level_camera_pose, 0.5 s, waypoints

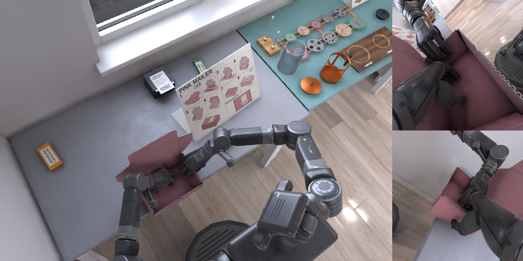R 46 1391 486, -19 98 -11, -82 -22 -53, 22, tips 17 31 122, 21 65 124, 4 71 124, -12 69 122, -27 71 109. L -75 1410 428, 0 100 0, -84 0 -55, 50, tips 15 -14 125, 21 -78 125, 4 -79 125, -13 -80 121, -27 -82 109. Base. Camera 1428, 4 89 45, 100 -5 0
R512848371481598489418478447022t500500500i500500500m500500500r500500500l500500500 L481853357500600500416500445050t500500500i500500500m500500500r500500500l500500500 B500500500

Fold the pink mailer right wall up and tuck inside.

R512849372487599492417485447000t498520494i499486497m500492499r500495500l500495500 L481855356500600500416500446045t499494499i501501500m501497501r500501500
